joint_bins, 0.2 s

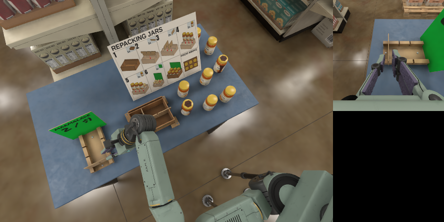R joints -66 107 87 99 119 98 -97, 784 292 113, 28 67 -68, 92 -39 0, 18. Torso joints 591. Base. Camera 563 184 823, 21 -25 -94, -76 -65 0

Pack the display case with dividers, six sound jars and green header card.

128 126 130 127 131 126 128 38 128 128 128 128
